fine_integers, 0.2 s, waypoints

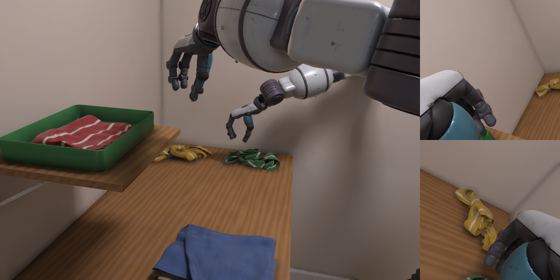R 671 -544 151, 5 -5 -100, 95 -30 6, 40, tips 21 28 153, 30 88 155, 6 88 154. L 723 98 485, 19 -23 -96, -73 62 -29, 40, tips 21 -28 153, 30 -88 154, 6 -88 155. Base. Camera 468 974 669, 20 -92 -33, -97 -23 4
67115,-54449,15092,24711,18189,119,3965,2142,2787,15271,2994,8791,15457,555,8793,15436,72346,9836,48483,-12619,27561,-4412,3991,2121,-2788,15304,3009,-8825,15445,570,-8813,15467,0,0,0

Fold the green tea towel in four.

67735,-54622,14292,24146,18937,153,3984,2156,2763,15274,2991,8796,15454,557,8798,15431,70029,6619,47174,-14435,27281,-4374,3977,2143,-2817,15306,3005,-8764,15443,573,-8820,15463,1,1,2
